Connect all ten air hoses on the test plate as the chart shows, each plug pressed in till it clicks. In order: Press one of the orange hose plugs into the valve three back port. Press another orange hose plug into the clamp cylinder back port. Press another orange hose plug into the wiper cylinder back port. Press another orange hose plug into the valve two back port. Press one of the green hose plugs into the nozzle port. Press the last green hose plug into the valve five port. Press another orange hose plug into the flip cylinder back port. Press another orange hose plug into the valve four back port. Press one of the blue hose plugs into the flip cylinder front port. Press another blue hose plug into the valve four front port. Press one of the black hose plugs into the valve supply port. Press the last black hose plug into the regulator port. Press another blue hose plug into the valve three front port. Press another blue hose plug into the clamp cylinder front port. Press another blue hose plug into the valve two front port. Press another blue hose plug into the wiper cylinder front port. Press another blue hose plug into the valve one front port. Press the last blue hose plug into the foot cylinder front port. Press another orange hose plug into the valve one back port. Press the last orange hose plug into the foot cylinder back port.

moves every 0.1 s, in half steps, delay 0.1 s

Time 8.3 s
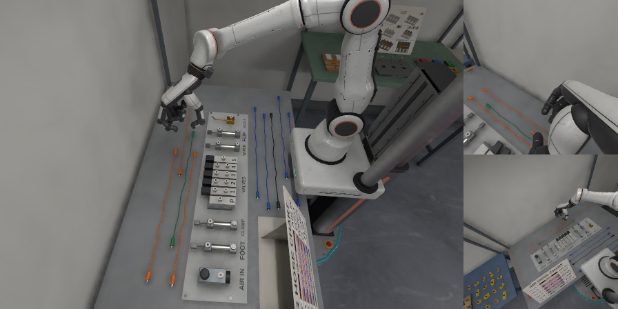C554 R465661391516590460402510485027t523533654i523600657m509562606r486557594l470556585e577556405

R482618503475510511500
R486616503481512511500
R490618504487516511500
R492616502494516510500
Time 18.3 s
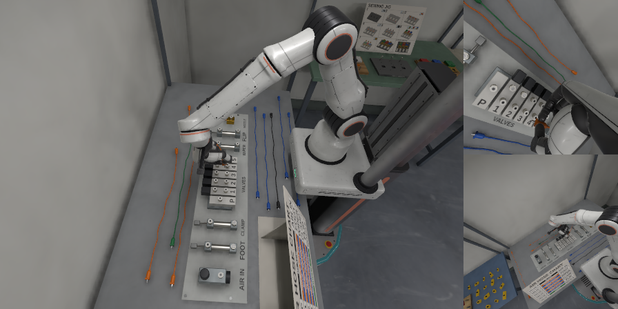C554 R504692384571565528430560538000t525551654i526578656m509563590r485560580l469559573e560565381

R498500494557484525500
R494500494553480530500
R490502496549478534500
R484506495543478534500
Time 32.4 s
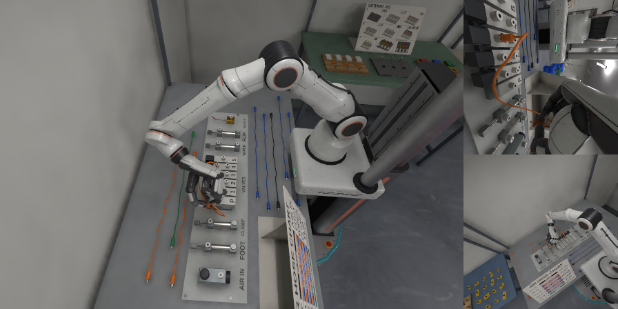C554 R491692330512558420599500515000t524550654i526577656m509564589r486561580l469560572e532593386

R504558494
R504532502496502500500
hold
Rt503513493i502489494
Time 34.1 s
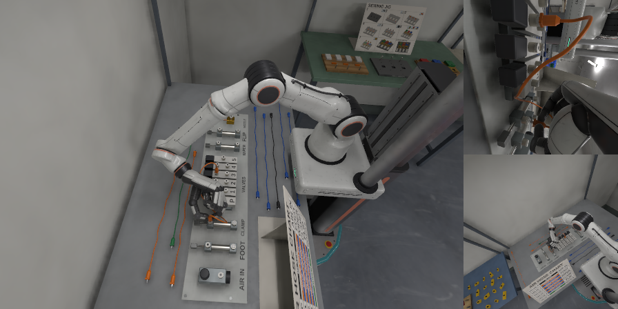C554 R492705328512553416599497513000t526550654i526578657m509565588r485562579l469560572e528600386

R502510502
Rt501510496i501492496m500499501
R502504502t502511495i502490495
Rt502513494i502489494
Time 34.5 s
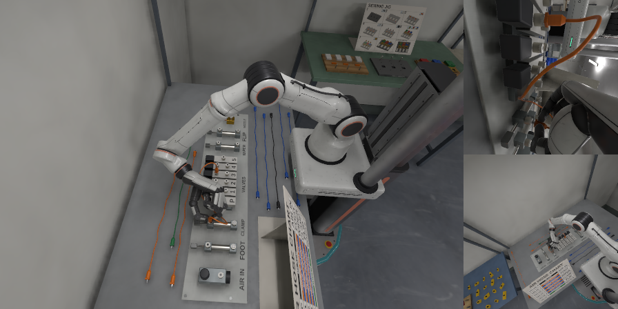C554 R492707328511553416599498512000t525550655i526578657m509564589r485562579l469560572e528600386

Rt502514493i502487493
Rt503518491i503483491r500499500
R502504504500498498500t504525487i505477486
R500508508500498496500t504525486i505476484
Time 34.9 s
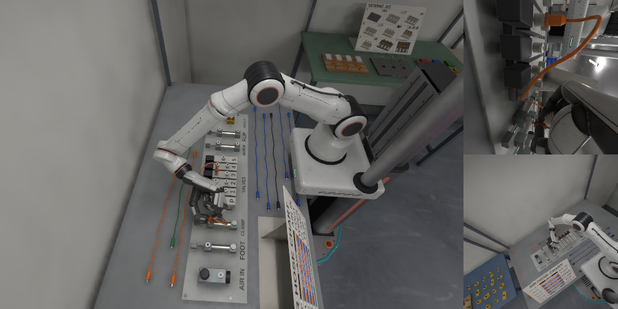C554 R492707328511553416599498512000t525551654i530578658m509564589r485561579l469560572e528601386

R500512506500500496500t505525487i501473482r500501500
R502514502i505474482
R504516502
R502520502
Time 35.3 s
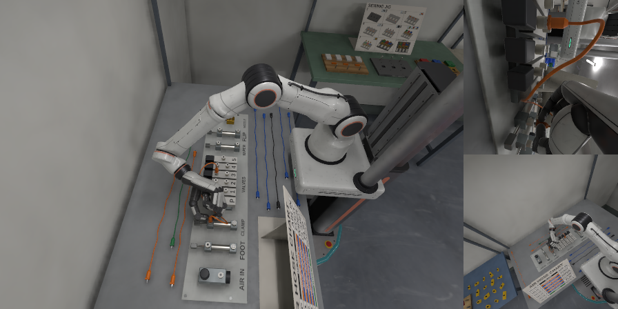C554 R492708329513553416599496512000t522552654i526579659m509564589r486561580l469560572e527603386

Rt506524487
hold
R504510502
hold
Rt504519490i504479487
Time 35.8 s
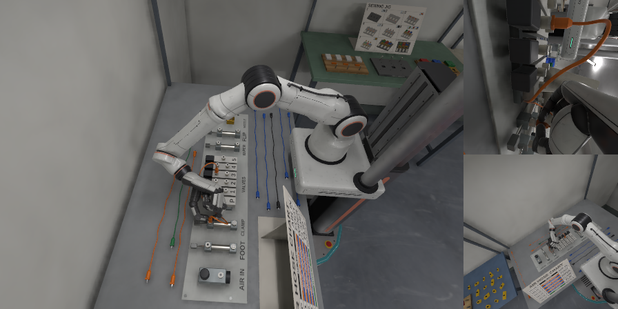C554 R492709329513553416599495512000t522552654i526579658m509564589r486561580l469560572e526604386

R504502502t501507497i501493496
R504492502t500499500i500501500
R502490504t500499500
R502486508t500498499i500503500
R499480518t500497500i500503500
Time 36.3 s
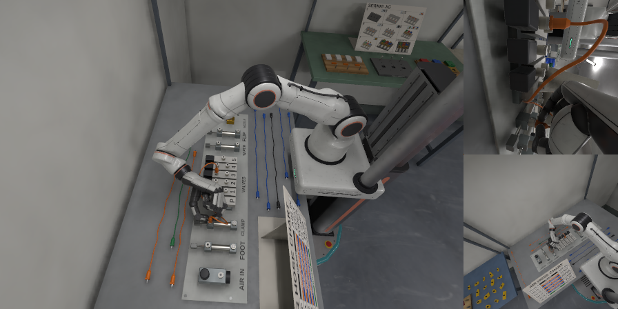C554 R492708329513553416599495512000t522551655i526580658m509564589r486561580l469560572e527602387

R497472528t500494500i499507500m500499502r500499502l500499502
R496460538t501494500i499508499m500499508r500500505
R496456540t501497500m500497510r500497508l501497507
R497468528m500498510r500499504l501498504
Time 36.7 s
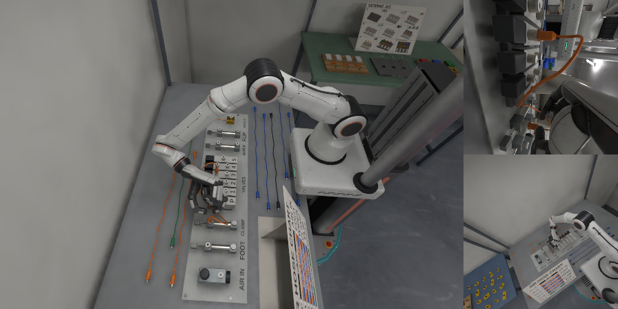C554 R491702336512553416599496512009t523545654i525587658m509562594r486561583l469559574e529597391

Rt501501500i500500499m500500508r500496506l501498507
Rr500498507l501499506
Rl501499506
R502492502t501497501i500502500m499500502r500500503
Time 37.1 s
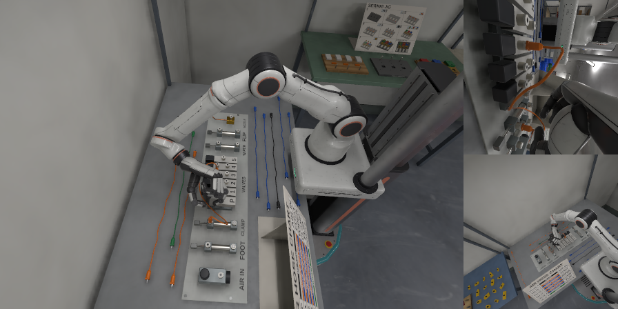C554 R490699338513553416599496512009t524545654i525589657m509562604r486557592l470556583e529597391

R500464504t500492501i499508500r500500501
R495434512502500504500t499489500i498511499
R476426539517496513500t499491500i499509500
R457436570533490519500
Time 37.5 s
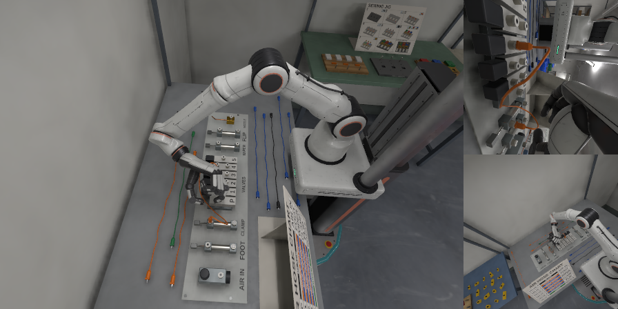C554 R489690340511555417599498512022t524536655i524598656m508561605r486557594l470555585e533589392

R444452586547486522500i500501500
R444474588555486520500
R442486586559488521500
R440492589563492521500
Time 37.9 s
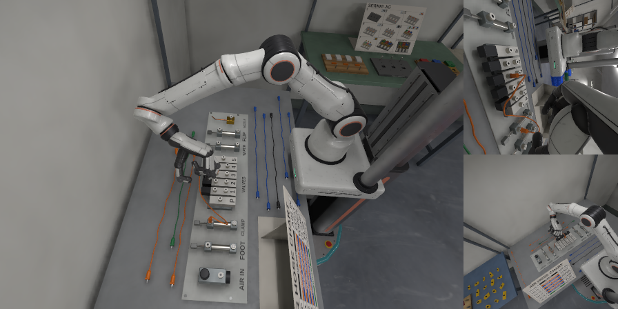C554 R477683360507582443597507523026t523533655i524600656m508561605r486557594l470555585e536586392

R442500588565494519500
R442508586563496517500
R440516587563498517500
R440522591565498517500
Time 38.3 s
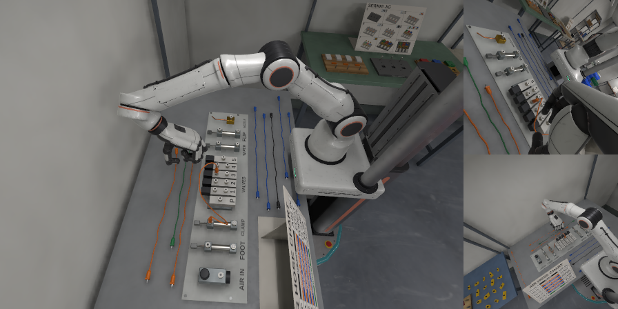C554 R464684381497599485595507530026t523533655i524600656m508561605r486557594l470555585e533591388

R440532593567498517500
R440544593565498517500
R442562590561500517500
R448576580553500514500
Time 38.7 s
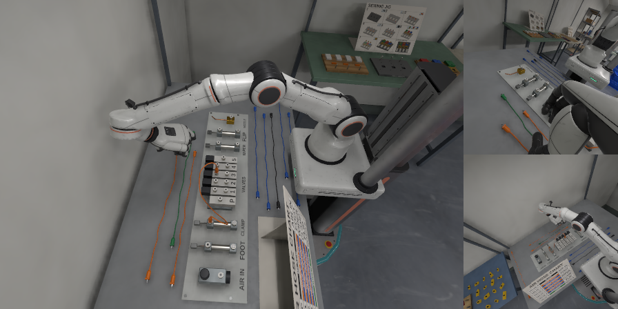C554 R450692404487594531594502533026t523533655i524600656m508561605r486557594l470555585e525607384

R463588558536500510500
R478594537518500507500
R489578518
R498558506
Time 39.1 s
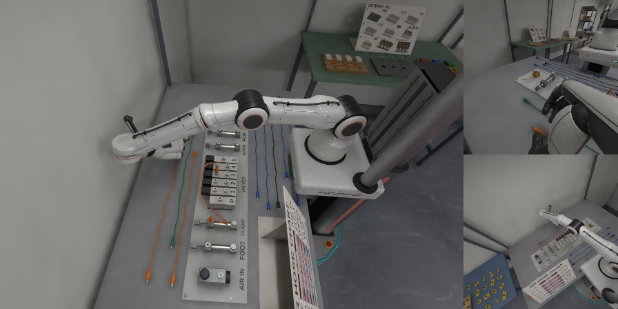C554 R443710416484584551595499531026t523533655i524600656m508561605r486557594l470555585e520628384

R500530500
R500510500
hold
R502500502500500500500
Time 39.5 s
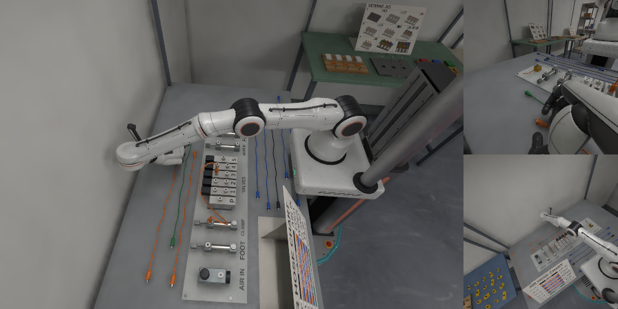C554 R442716416482584551595500532026t523533655i524600656m508561605r486557594l470555585e520631383

hold
hold
R516512507t500505500i500497500
R530524511500502500500t501507500i501495500
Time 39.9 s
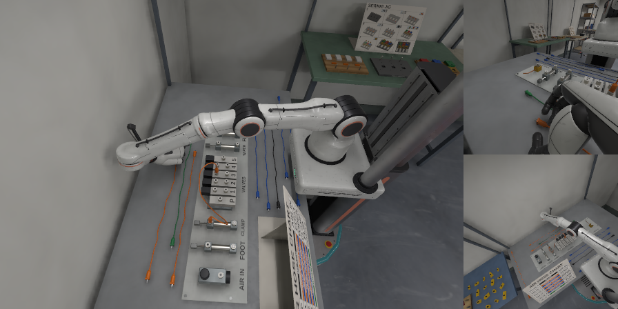C554 R442716416482584551595500532026t523533655i524600656m508561605r486557594l470555585e520630384

R528526509
R516522505i501495500
R508520502i500495500
R504516502t500501500i500495500
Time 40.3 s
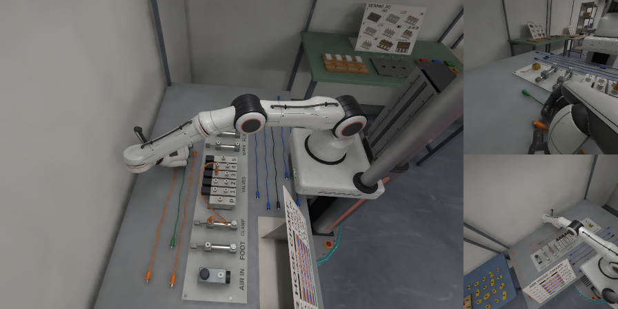C554 R447722418483584552595500531016t524540655i525594656m508561605r486557594l470555585e520628384

R502512500t500502500i500495500
R502508500t500503500i500495500
Rt500503500i501495500
R504504502t500503500i501495500
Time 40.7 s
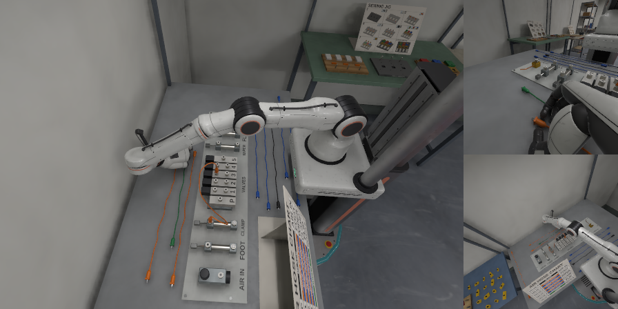C554 R447724418483584552595500531012t525542655i525589657m508561605r486557594l470555585e520630384

Rt500503500i501495500
Rt499503500i500495500
Rt499504500i500495500
Rt499504500i500495500
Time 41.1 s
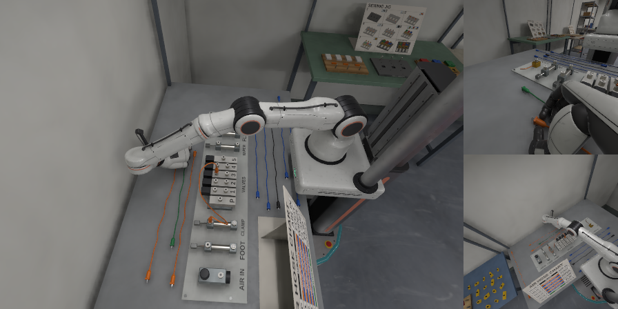C554 R447725418483584551595500531006t525545655i526583657m508561605r486557594l470555585e520630384

Rt499504500i500495500
Rt499504500i500495500
Rt500502499i501497498
Rt500508496i502491495m500501497r500501497l500501497
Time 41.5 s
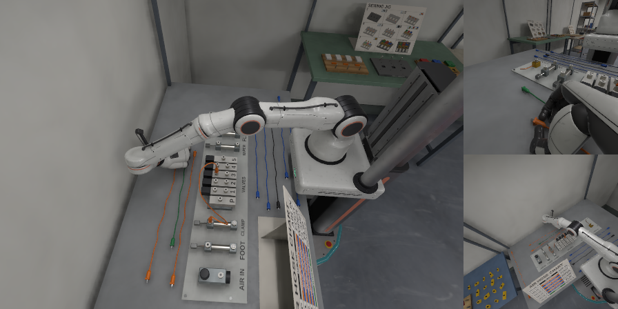C554 R447724418483584551595500531001t525549655i526580657m509561605r486557594l470555585e520630384

R504498500t501514494i503486492m500500495r500500496l501500496
R504466500t501515493i502485492r500500496l501501496
R500430502502500504500t502514494m500500495r500500496l501501496
R498394504500502506500m500500496r500500496l501501496
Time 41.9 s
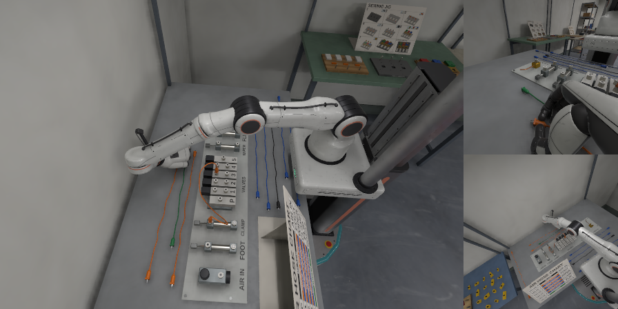C554 R447720418482584552595500532000t524550654i526578656m509561600r486557590l470556581e521623384

R498378504498502508500m500500496r500501496
R494370508491504512500m500500496r500501496l500501497
R492368510483506513500m500500496r500501496l500501497
R487366513473508513500m500500496r500501496l500501497
